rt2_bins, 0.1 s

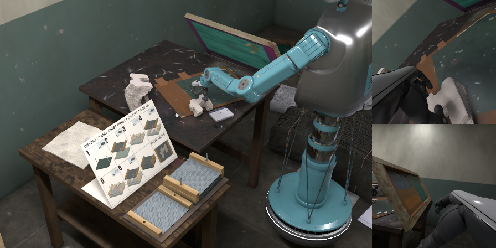R 241 -339 199, 42 61 -67, 89 -17 41, 96, tips 15 -12 123, 21 106 124, 4 106 125. L 586 253 103, -1 0 -100, -99 14 1, 27, tips 16 -18 107, 16 -76 108, 6 -44 74. Base. Camera -662 1903 1500, 50 -62 -60, -77 -63 1

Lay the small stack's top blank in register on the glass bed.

0 128 128 128 128 128 128 0 128 128 128 128 128 128 128 128 128 128 128 124 128 128 128 183 128 128 128 128 128 128 128 128 128 128 128 128
